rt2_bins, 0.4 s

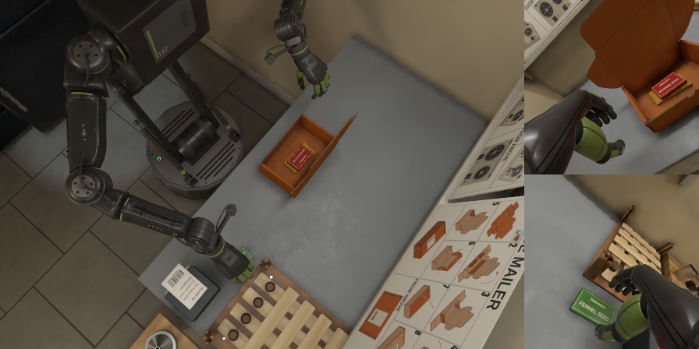R 625 -328 868, 0 0 -100, 100 4 0, 65, tips 15 6 124, 21 86 126, 4 87 125, -12 88 122, -27 90 109. L 442 227 959, 11 0 -99, -99 1 -11, 36, tips 15 -21 124, 21 -73 126, 4 -73 125, -12 -73 122, -28 -75 110. Base. Camera 721 -373 1982, -19 26 -95, 76 65 3

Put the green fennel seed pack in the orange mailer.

0 128 128 92 128 128 126 84 129 129 128 128 128 128 128 128 128 128 128 128 128 128 128 128 128 128 128 128 128 157 128 128 128 128 128 128 128 128 128 128 128 128 128 128 128 128 128 128
